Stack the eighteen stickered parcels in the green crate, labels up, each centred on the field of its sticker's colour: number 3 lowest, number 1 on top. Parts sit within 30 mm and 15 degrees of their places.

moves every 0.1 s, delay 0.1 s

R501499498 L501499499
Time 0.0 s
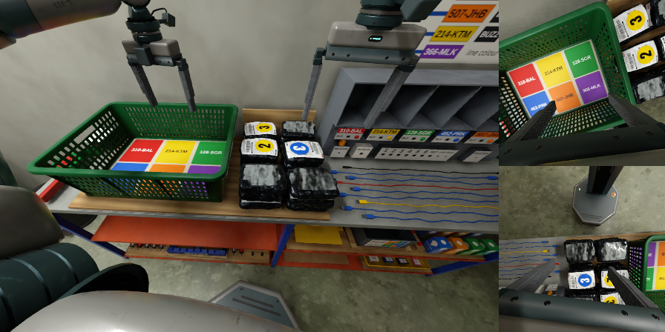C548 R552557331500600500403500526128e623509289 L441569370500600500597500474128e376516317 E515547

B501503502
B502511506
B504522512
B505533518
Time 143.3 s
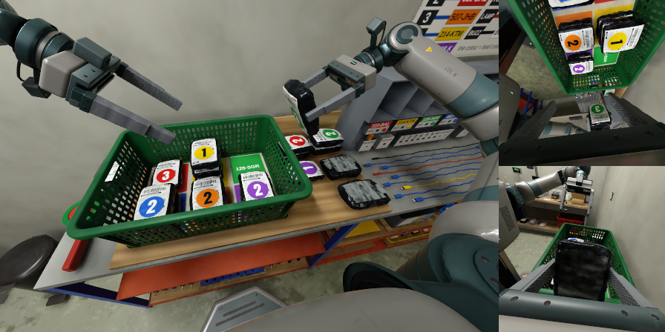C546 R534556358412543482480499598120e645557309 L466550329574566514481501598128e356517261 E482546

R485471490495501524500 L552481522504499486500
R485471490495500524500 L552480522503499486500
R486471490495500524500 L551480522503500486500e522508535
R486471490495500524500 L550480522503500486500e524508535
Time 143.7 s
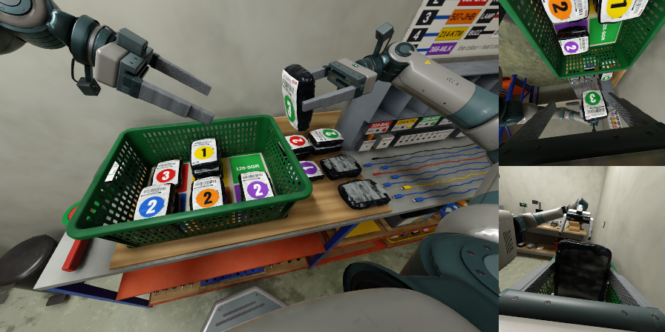C546 R529547355403516481480499598120e647559306 L484543337583553516481500598128e363519272 E482546

R487471490494500524500 L550480522503500485500e525511535
R488470490495500524500 L550481522503500486500
R488470490495500523500 L550485520503499487500
R488471491495500523500 L550490518503499490500
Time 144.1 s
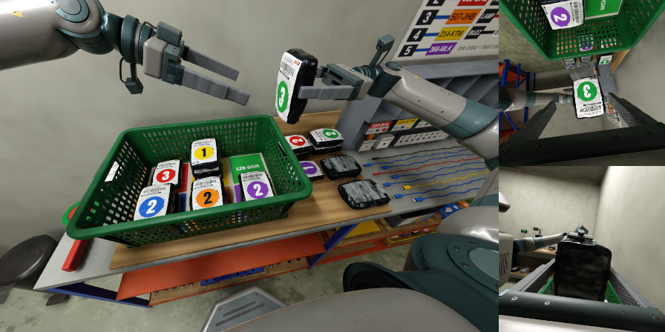C546 R525537352403488481481499598120e647563304 L502537345590539517481501598128e372521284 E482546

R490476491495500519500e495510506 L548498514502499493500
R493481493497500515500 L545504511
R496488495498500509500 L539509508501500498500
L534509505
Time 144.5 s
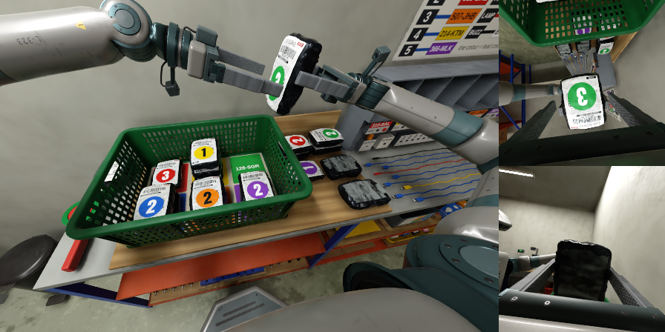C546 R522531350407469482481500598120e646565305 L517538349592534518481500598128e382522293 E482546

L529509504
L526508503
L518506502
hold
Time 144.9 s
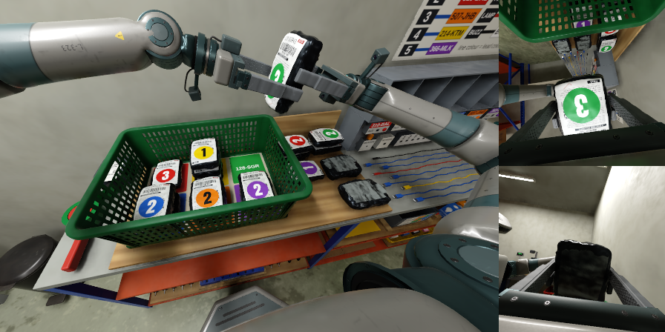C546 R522530350407467482481500598120e646566305 L527541351593533518481500598128e389522298 E482546

hold
hold
hold
hold
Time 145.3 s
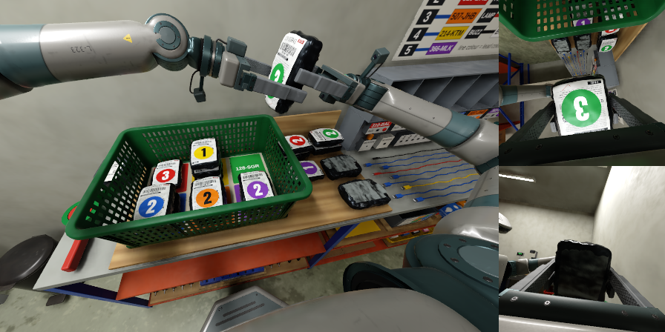C546 R522530350407468482481500598120e646566305 L527541351593533518481500598128e390522298 E482546

hold
hold
L497499497
hold
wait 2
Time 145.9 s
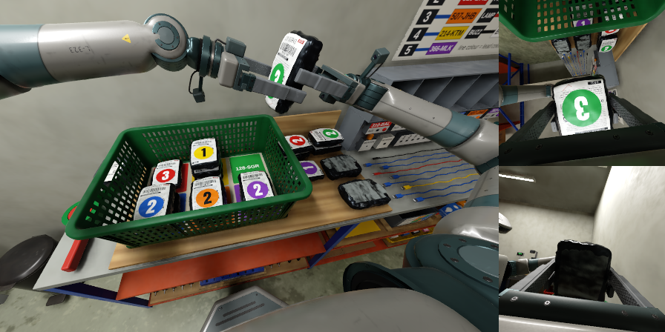C546 R522530350407468482481500598120e646566305 L527542351593533518481500598128e390522298 E482546

hold
L499499498500500500460
L499499498500500500460
L499499498500500500490
L499499498500500500490
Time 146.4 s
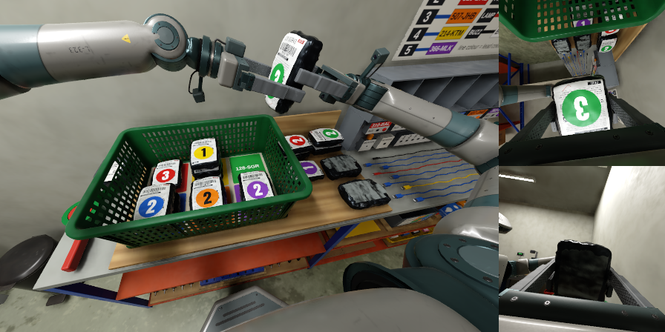C546 R522530350407468482481500598120e646566305 L527542351593533518481500598120e389522298 E482546

L499499498500500500490
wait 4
R499498498500500500510
hold
hold
hold
R505502499 L496497498499500500500
R522507503 L484497498496499501500
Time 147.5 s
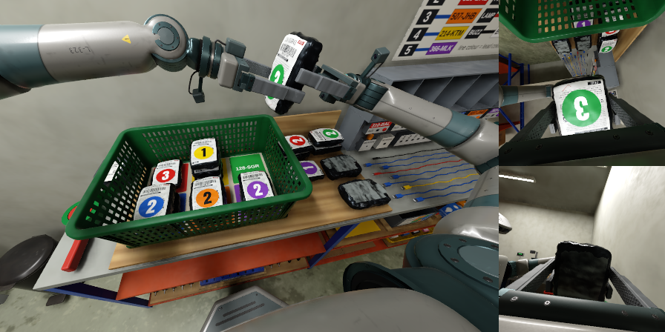C546 R522530350407467482481501598128e646566305 L527542351592533518481500598120e389522298 E482546

R537515508501500498500 L475499499492497504500
R540523512502500493500 L476507503487495507500
R533530515504500487500 L484514506484493509500
R521534517505500481500 L490521509482492511500
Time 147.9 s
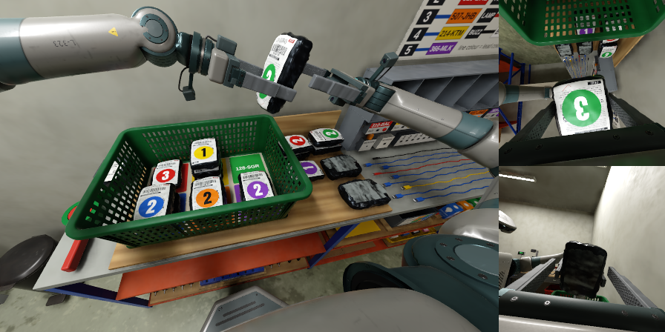C546 R533536353406471482481500598128e650563300 L520543352590540518477509597120e388518295 E482546

R512536519506500478500 L492522511481491511500e521472500
R505535519506500476500 L491522510482490512500e522473500
R504535518506500476500 L490521510482489511500e524474501
R504534518506500476500 L490522509483489512500
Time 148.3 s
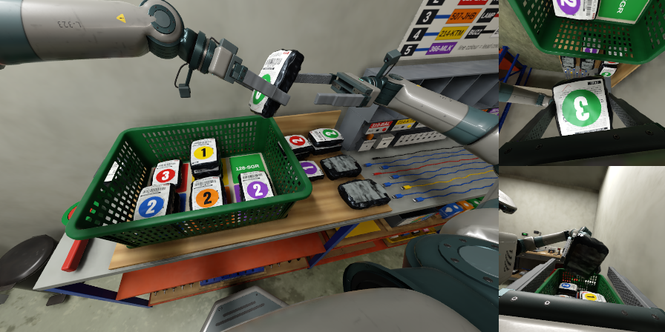C547 R537548360402496480480499598128e648562302 L517552356582555516465527590120e394509294 E482546

R505534518506500476500 L491521510483488512500
R506535519506500475500 L491522510484487512500
R507535519506500475500 L491521510484487512500
R508534519506500476500 L490521510485486512500
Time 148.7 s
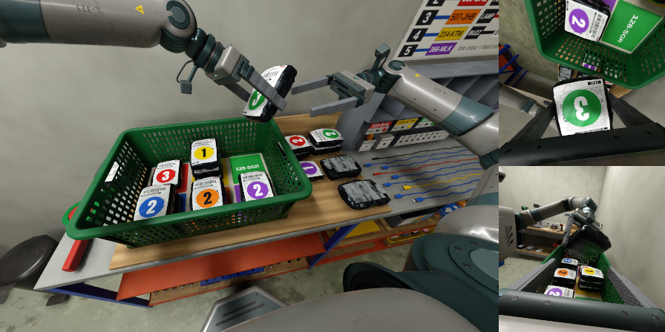C547 R539560367405525481479498598128e644562308 L515560359571569514448538577120e404501295 E482546

R507533518506500476500 L490521510486486512500
R508533518507500476500 L490520510486485512500
R508533518507500476500 L490520509487485512500
R509533519506500476500 L490520510488484512500
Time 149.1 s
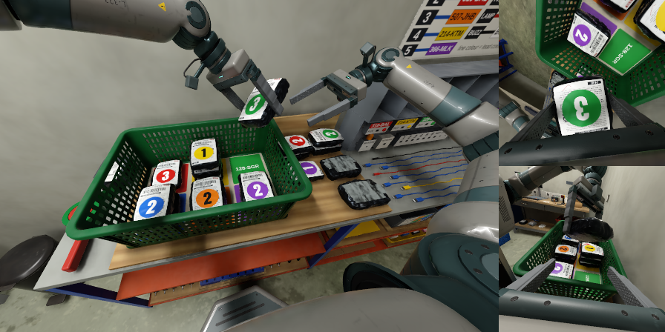C547 R542572373416551483478497598128e640561315 L512568363558581511431542559120e415497296 E482546

R509533519506500475500 L490520510488484513500
R510532519506500475500 L490520510489483513500
R510532519506499475500e479493523 L489520510490483513500
R510532519506499476500e478493523 L489520509491483513500
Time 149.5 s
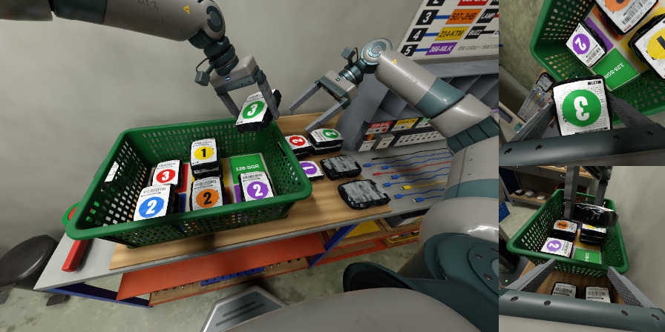C547 R546584380433573487477497597128e634560322 L508576367543590508416537539120e427495298 E482546

R510531520506499476500e478493521 L489519509491483513500e537508510
R511530520506499476500 L490518510492482514500e532515513
R512530519506499476500 L490519510493482514500e528522516
R512529519506499476500 L490520510494482514500e525528518
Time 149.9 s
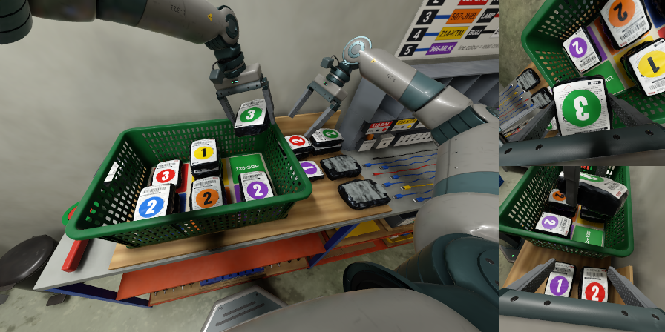C547 R549595387456589491475497597128e627558328 L505583371527596505405526516120e438498301 E482546

R512529520506499476500 L489521510494482514500e524531518
R511529519506499475500 L489525510495481514500e524536519
R511531519505499476500 L490533509496482513500e522541520
R510535516505499479500 L492547507497485511500e515550522
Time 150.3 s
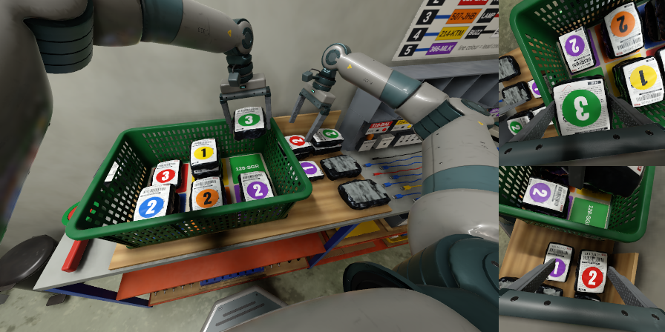C547 R554605394482598496473499596128e619557335 L502591375510599501401510493120e445509307 E482546

R508534512504500484500 L494558505498489509500e509555521
R504524506 L496565502e501556520
L498567500501497502500e495554517
L500567498501499500500
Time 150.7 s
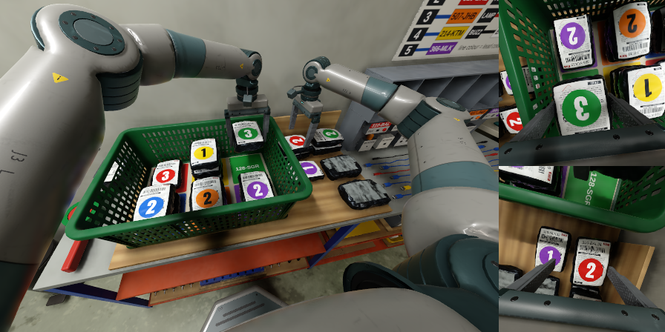C547 R556616398500600500472500596128e615559337 L500611377500600499402500481120e446526313 E482546

L500561497
L500540498
L499518499
hold
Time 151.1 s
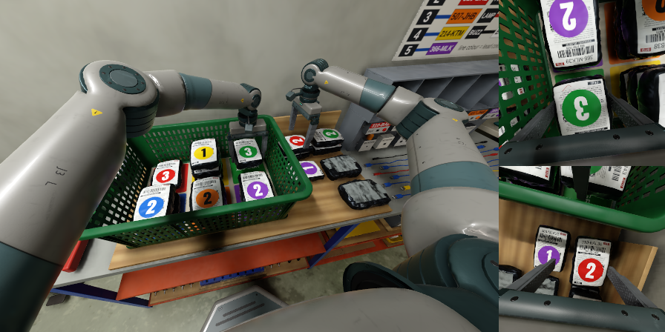C547 R556616398500600500473500596128e615559337 L500630377500600499402500480120e446537316 E482546

L499498498
hold
hold
hold
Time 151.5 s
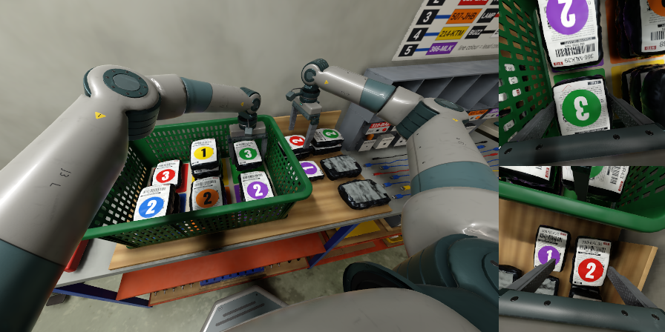C547 R556616398500600500473500596128e615559337 L500631377500600499402500480120e446537316 E482546

L500497498
R499498498 L500496498
hold
hold
hold
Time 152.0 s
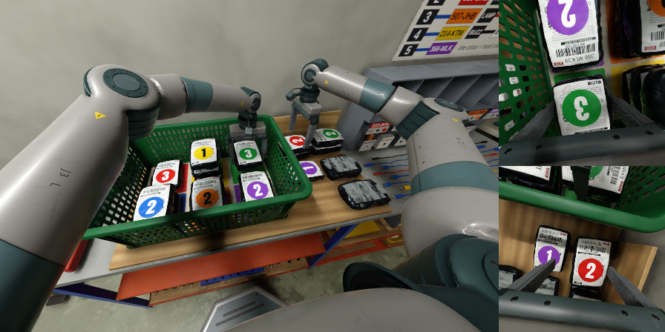C547 R556616398500600500473500596128e615559337 L500630377500600499402500480120e446537316 E482546

R501511500 L499515499e501519503
R502523501 L499531498e500533505
R502532501 L499539498
R501529500 L499532499
R501518496500499500500 L499518499
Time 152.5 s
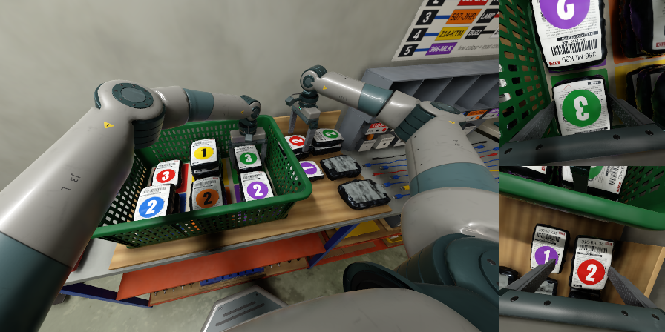C547 R557624399500600500472500596128e615563337 L500641377500600499402500481120e445546317 E482546

R501508492
R501503489
R501501488
R502494490
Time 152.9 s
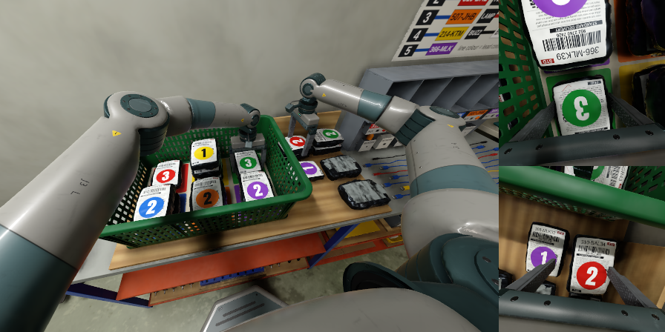C547 R557627398499600502472498596128e617564336 L500644377500600499402500480120e445548318 E482546

R501486493498500500500
R498478502497500506500
R495474512496500513500
R493474519494500519500
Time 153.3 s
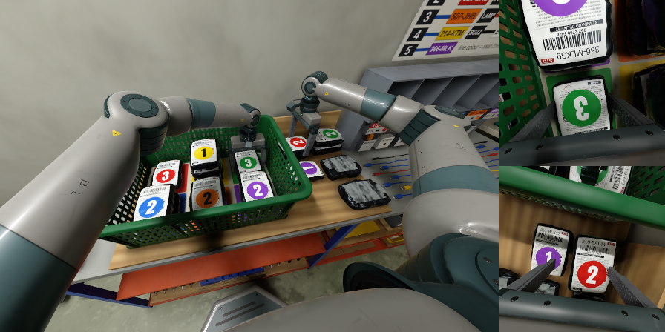C547 R557622397496600499472500596128e618562335 L500644377500600499402500481120e445548317 E482546

R493476521494500520500
R495483515496500515500
R497490507
hold
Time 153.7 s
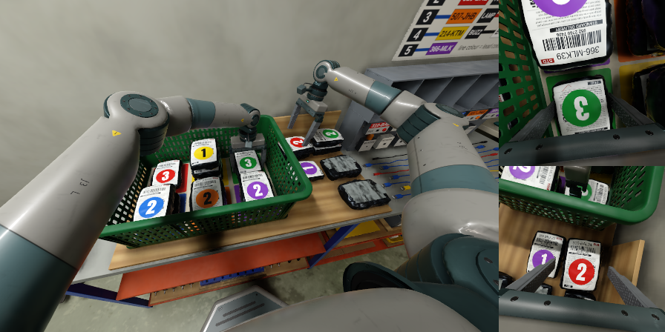C547 R555616403476597493472500596128e616562336 L500644377500600499402500480120e445548317 E482546

hold
hold
hold
R500513498
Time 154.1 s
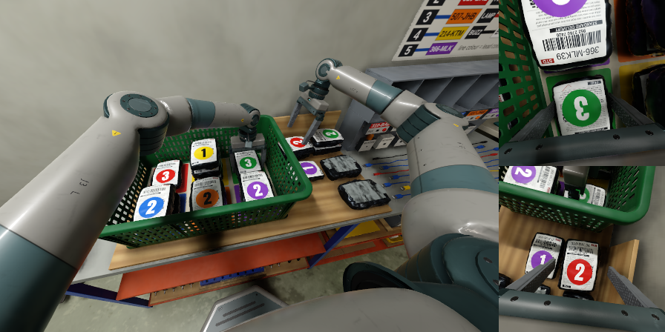C547 R555615403475597493472500596128e616562336 L500644377500600499402500480120e445548317 E482546

R500527497
R500538497
R500539498
R500535499
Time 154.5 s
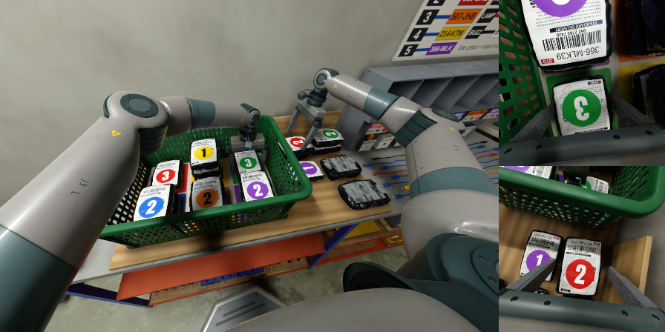C547 R555626403475597493472500596128e617566335 L500644377500600499402500480120e445548317 E482546

R499530498500499500500
R499519498
R499509498
hold
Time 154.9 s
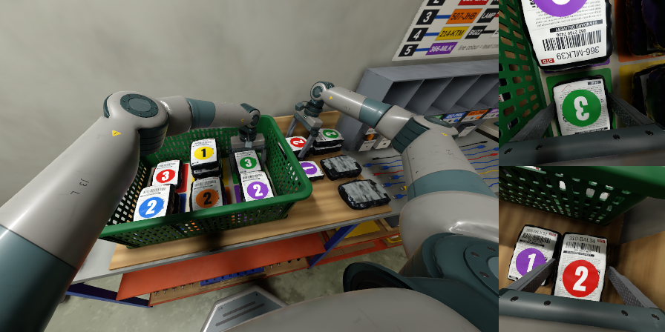C547 R555634403475597492471500596128e616570335 L500644377500600499402500481120e445548317 E482546

hold
hold
R500498499500500499460 L499498499501500500510
R500498499500500500460
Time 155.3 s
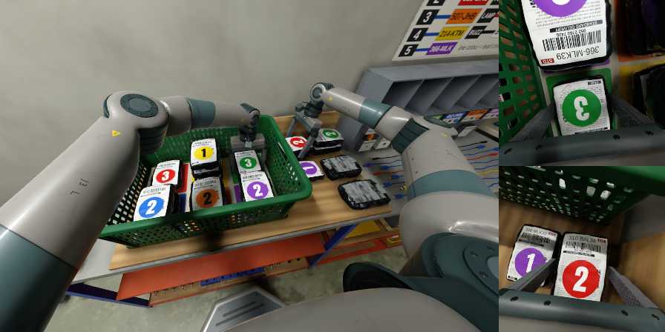C547 R555635403475597492471500596119e616570335 L500644377500600499402500480125e445548317 E482546

R499498499500500500460
R499498499500501500490
R499495499500500500490 L500495498
R499477499500500500490 L500476498
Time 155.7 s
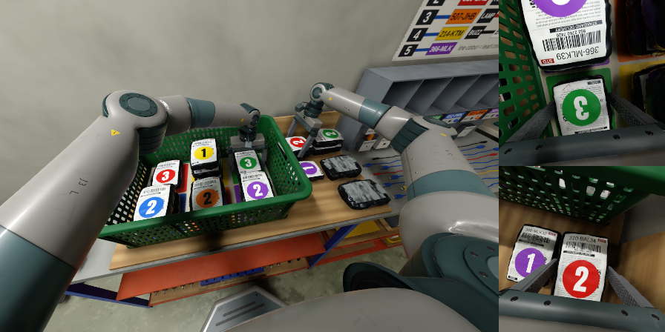C547 R555635403475597492471500596119e616570335 L500644377500600500402500480128e445547317 E482546

R499455499 L500454498
R499436499 L499436498
R499429498 L499429498
R499429498 L499427498
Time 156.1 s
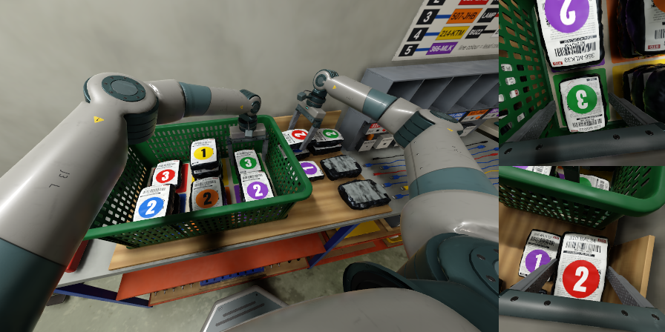C547 R555618403475597493471500596119e616563336 L500626377500600500402500480128e443536316 E482546

R497431498500501500500 L499428498
R488434496500504500500 L496429496499501500500
R477439492500507500500 L490430492499503500500
R461454488500512499500e484479509 L479437484499507500500
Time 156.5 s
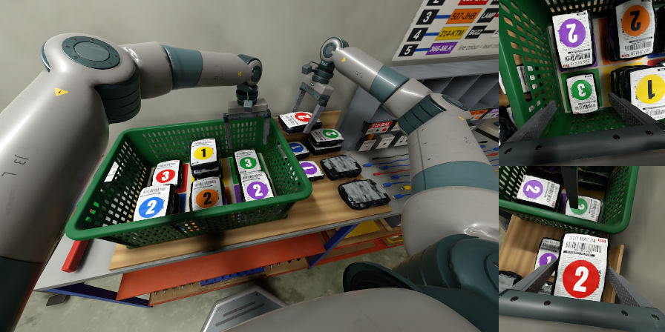C547 R552596402475597493475500597119e613555338 L499602376500600500402500482128e442523313 E482546

R448469485500517499500e483485509 L466447475500511500500
R438484483500520500500 L455464467500515500500
R435492481500521501500 L447478462500517500500
R435496481500521501500 L443489459499519500500e435482478
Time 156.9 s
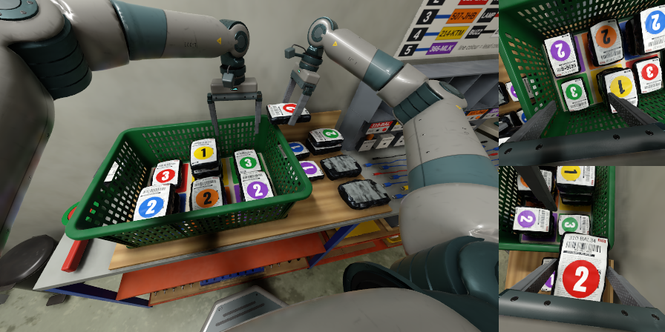C547 R534588398475597499496500600119e608550342 L486588367500600501400500497128e425511307 E482546

R436498481500521501500 L442494457499519500500
R436498481500521500500 L441496457499520500500
R435498481500521501500 L441497457499520500500
R435498481500521500500 L441497457499520500500
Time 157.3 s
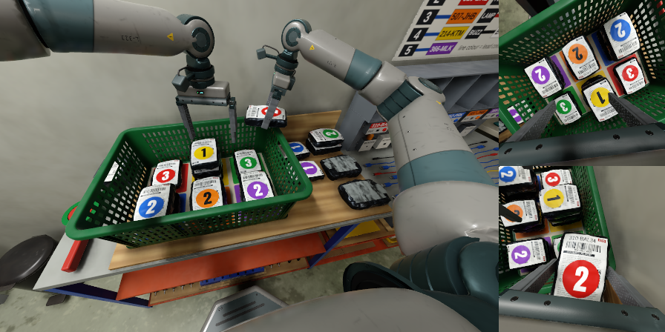C547 R512589392476597505521500598119e598550346 L467586354500600501402500519128e403507297 E482546

R435497481500521501500 L441496457499520501500
R436497481500521501500 L441496457499520501500
R436497481500521501500 L441496457499520500500e444504461
R436498481500521500500 L441497457499519500500
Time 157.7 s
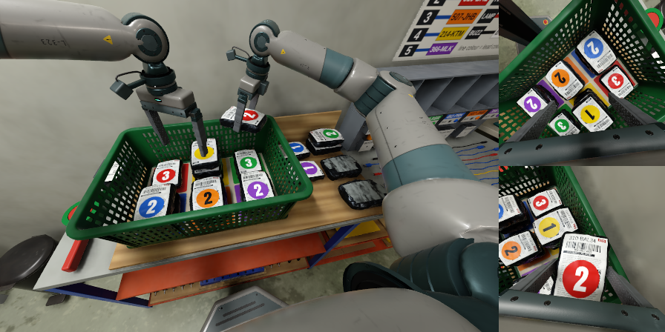C547 R491589386477597511545500589119e583548351 L447585340500600501409500542128e383507285 E482546

R436498481501521500500 L441497457499519500500
R436498481501521500500 L441497457499519501500
R436498481501521501500 L441496457499520500500
R437497481500521501500e435489500 L442496457499520500500e455516448
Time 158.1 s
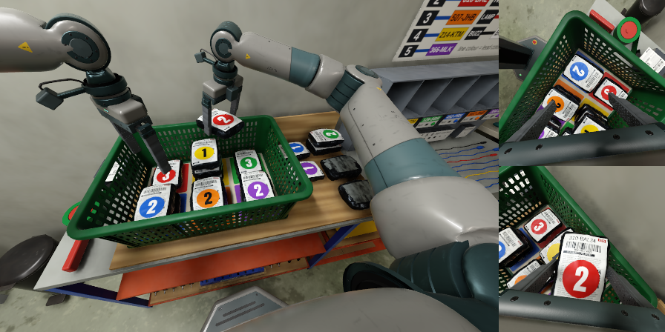C547 R469589381481597517565500576119e563545354 L428584326500600500421500561128e365511269 E482546

R437497481500521501500 L442496457499520500500e458517445
R437497481501522500500 L443496458500519501500e462518444
R438498481501522500500 L443496458500519501500e465521443
R438498480501521500500 L443495458500519501500e469522442
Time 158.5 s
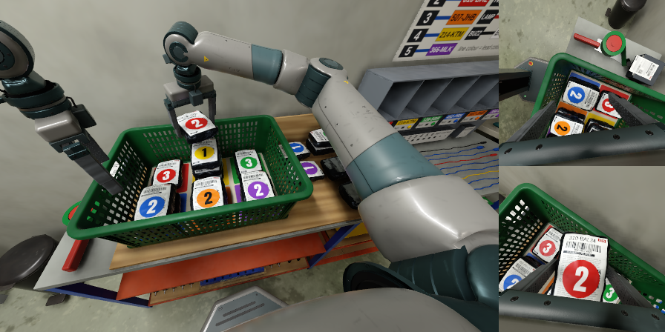C546 R448589375486597521583500556119e540541353 L408583312500600501437500578128e351516249 E482546

R438498481501521501500 L443496458499520501500e472524442
R438498481501521501500 L443496458499520501500e476526442
R440501481501521501500 L443495458499519501500e480527443
R446514483501519501500 L443495458499519501500e484527443
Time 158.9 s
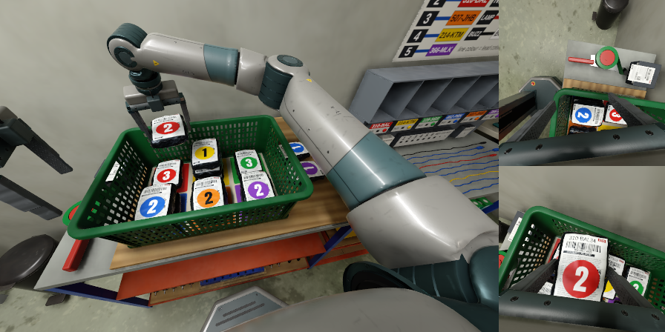C546 R427589369492597523594499534119e516539345 L389582299500600501457499590128e342525228 E482546

R455529485501515501500 L445495459499519501500
R471546490501510501500 L450496463499517501500
R485557495 L459496469499514501500
R496563498500502501500 L474497480499509501500
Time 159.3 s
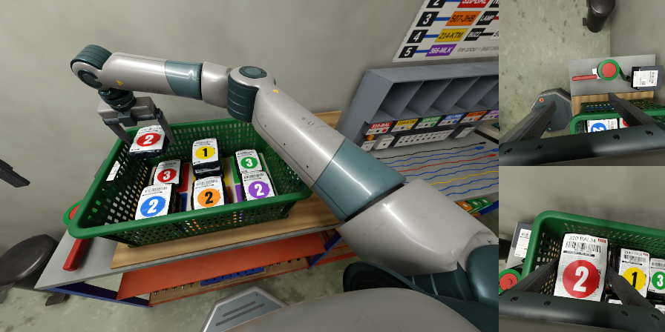C546 R414602365495597525598499520119e502545340 L371581286501600501476500597128e339534211 E482546

R501562500
R502543499
R502522499
hold
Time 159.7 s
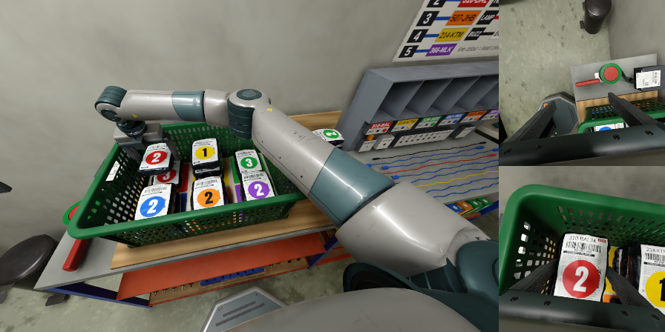C546 R414619365495597525598500519119e502555340 L368580284500600500480500598128e338536208 E482546

hold
hold
hold
hold
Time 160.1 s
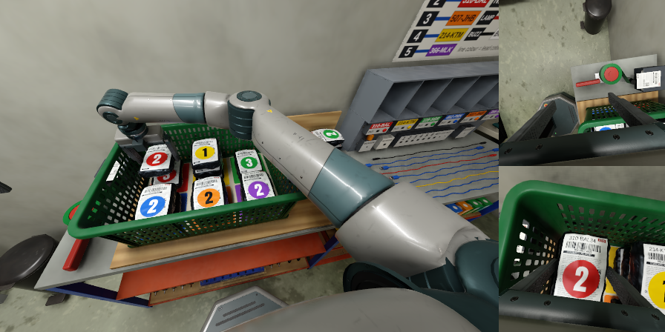C546 R414619365495597525598500519119e502555340 L368580284500600500480500598128e338536208 E482546

hold
R503498500 L503499500
R504497500
L503500500
hold
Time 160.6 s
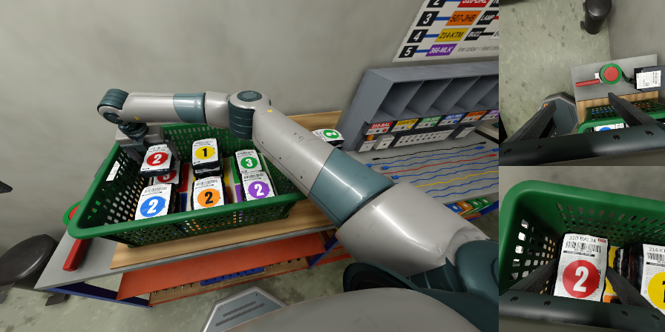C546 R414619365495597525598500519119e503555341 L368581284500600500480500598128e338536208 E482546

hold
hold
R501511499
R501524499
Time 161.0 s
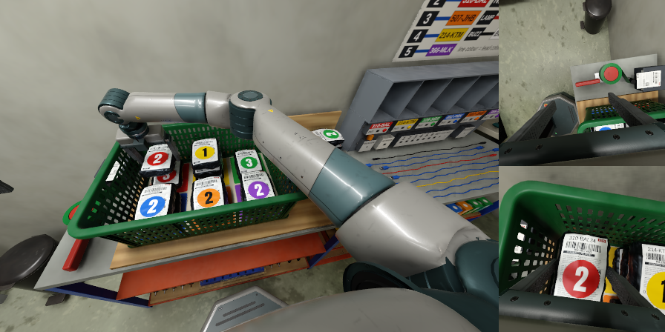C546 R414620366495597525598500519119e503555341 L368581284500600500480500598128e338536208 E482546

R501531498
R501527499
R501521498
R501516499
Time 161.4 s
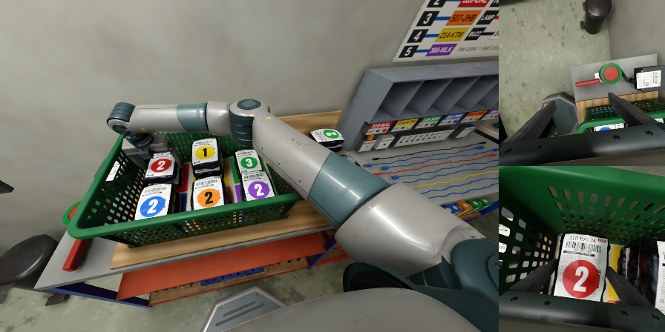C546 R414630365495597525598500519119e503561340 L368581284500600500480500598128e338536208 E482546

R501510499
hold
hold
hold
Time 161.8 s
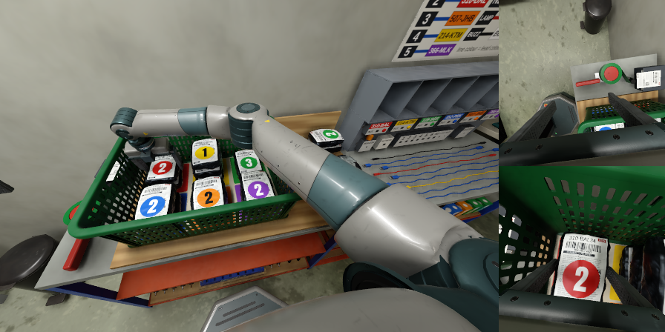C546 R414632366495597525598500519119e502563340 L368581284500600500480500598128e338536209 E482546

hold
hold
R501505499500500500510
hold
hold
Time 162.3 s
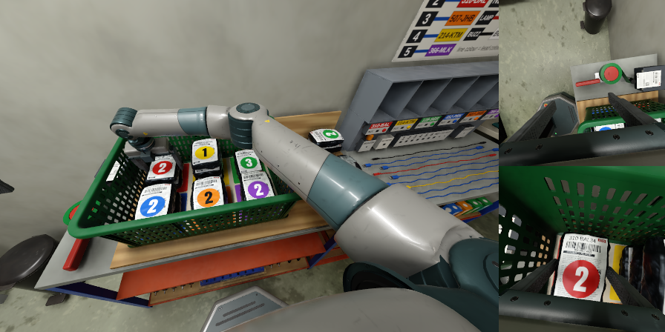C546 R414632366495597525598500519128e502563340 L368581285500600500480500598128e338536209 E482546

hold
R502485498
R502463499
R501441500
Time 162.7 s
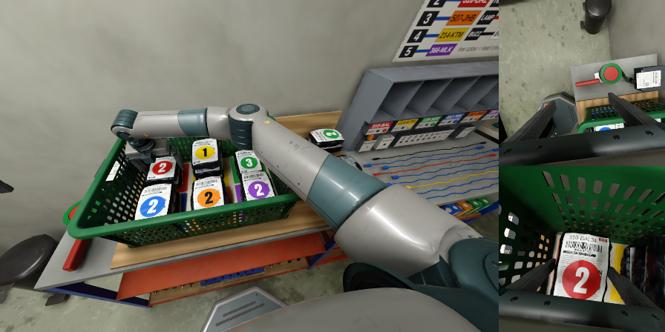C546 R414631365495597525598500519128e503561340 L368581284500600500480500598128e338536208 E482546

R501430500
R503427500
R507428500500499500500
R518433503499496500500
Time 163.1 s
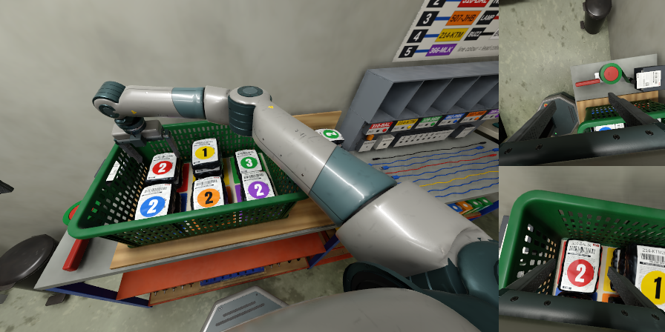C546 R414609366495597525598500520128e503547340 L368581284500600500480500598128e338536208 E482546

R533442507498492499500
R549457512498489499500
R561474514498486499500
R568489516497485499500
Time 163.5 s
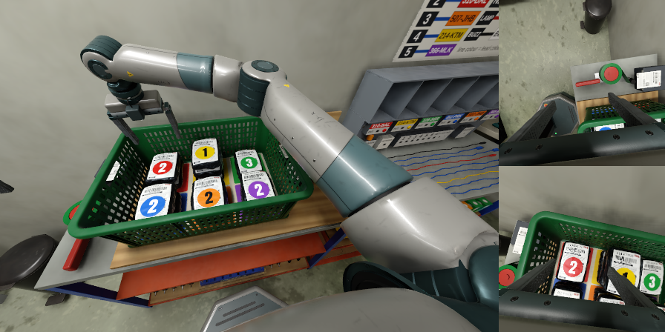C546 R425591368493597523596500529128e517539346 L368581284500600500480500598128e338536209 E482546

R570497516497484499500
R571501516497484499500
R571502516497483498500
R571502516497483498500
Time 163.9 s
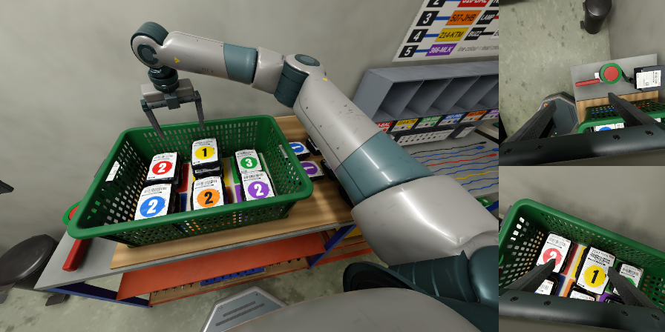C546 R448589374490598520589500546128e541540353 L368581284500600500480500598128e338536208 E482546

R571502516497483498500
R571501516497484498500
R572501516497484497500
R572501517497484497500
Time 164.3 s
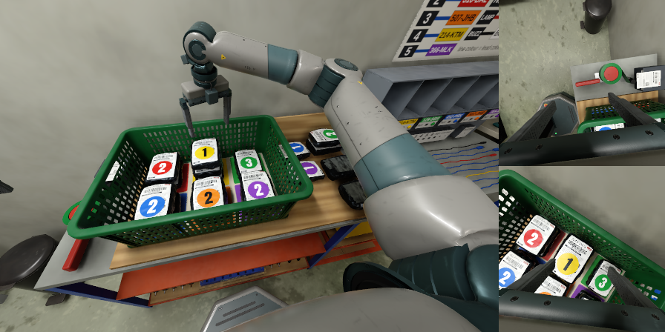C546 R471590379488598514578500562128e563543355 L368581284500600500480500598128e338536208 E482546

R571501517497484497500
R571501517498484498500
R571501516498483498500
R572501516498483497500
